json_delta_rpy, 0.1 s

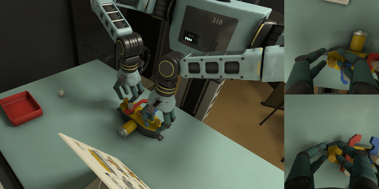R 379 -121 76, -8 -1 -100, -15 99 1, 26, tips 19 -21 131, 19 21 131, -19 21 131, -19 -21 131. L 417 41 75, 8 1 -100, 15 -99 0, 26, tips 19 21 131, 19 -21 131, -19 -22 131, -19 22 131. Base. Camera 796 229 524, -65 -45 -62, -64 76 12

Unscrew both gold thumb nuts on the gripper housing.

{"right": {"position": {"x": 0.3, "y": 0.4, "z": 0.1}, "rotation": {"roll": -0.2, "pitch": -0.2, "yaw": -0.4}}, "left": {"position": {"x": 0.7, "y": -0.1, "z": 0.4}, "rotation": {"roll": 0.0, "pitch": 0.0, "yaw": -0.2}}}
